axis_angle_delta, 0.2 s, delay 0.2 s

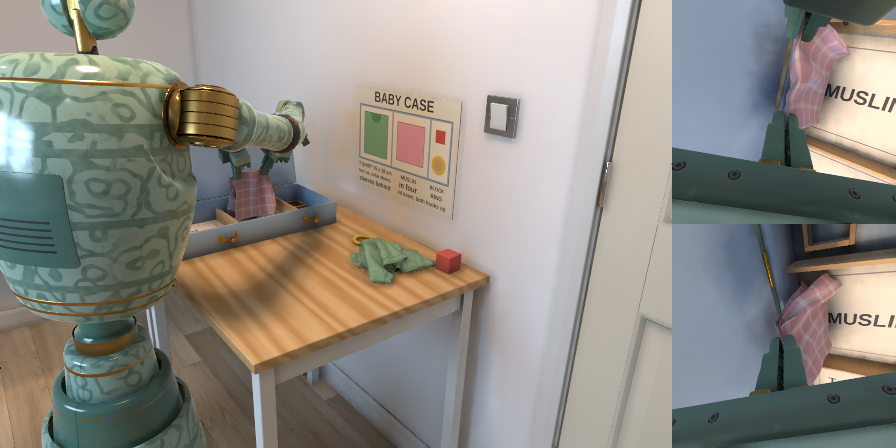R 683 -95 147, 14 48 -86, -57 -68 -47, 3. L 608 -38 148, 46 22 -86, -58 -66 -48, 2. Base. Camera -830 -718 592, 90 23 -36, 25 -97 0

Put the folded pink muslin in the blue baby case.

right position: -1.1 -1.3 -2.0; rotation: -0.34 0.94 0.05 0.6; gripper: 0.0
left position: -1.1 -1.3 -2.0; rotation: -0.78 0.62 -0.02 0.9; gripper: 0.0
base: 0.0 0.0 0.0
